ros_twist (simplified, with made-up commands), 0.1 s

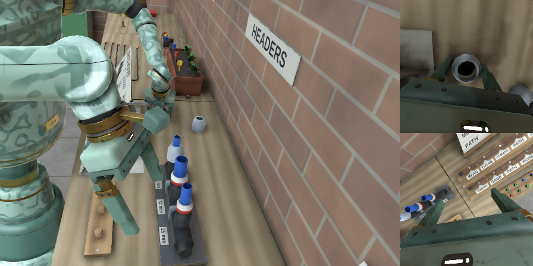R 518 -327 305, 43 -1 -90, 0 -100 1, 110. L 330 429 10, -6 35 -93, 98 18 0, 68. Base. Camera 630 -683 672, -10 84 -54, 97 19 12

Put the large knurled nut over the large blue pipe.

right_twist: {linear: {x: 0.000, y: 0.000, z: 0.000}, angular: {x: 0.00, y: 0.00, z: 0.00}}
right_gripper: {position: 0.110}
left_twist: {linear: {x: 0.000, y: 0.000, z: 0.000}, angular: {x: 0.00, y: 0.00, z: 0.00}}
left_gripper: {position: 0.048}
cmd_vel: {linear: {x: 0.000, y: 0.000}, angular: {z: 0.00}}
